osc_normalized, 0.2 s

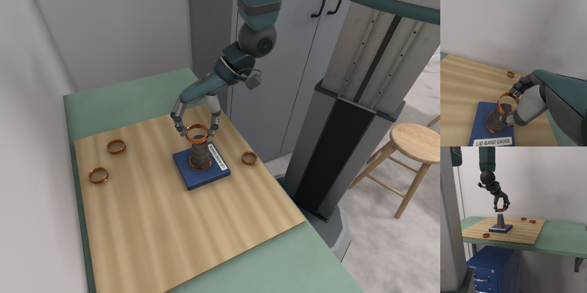R 452 -229 149, 23 13 -96, 62 -78 5, 49, tips 15 13 124, 22 78 126, 4 78 126. Base. Camera 762 80 560, -54 -42 -73, -63 78 2

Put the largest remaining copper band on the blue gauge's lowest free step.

[-0.021, 0.015, -0.018, 0.000, 0.000, 0.000, 0.27, 0.000, 0.000, 0.000, 0.000, 0.000, 0.000, 0.000, 0.000, 0.000, 0.000, 0.000, 0.000]
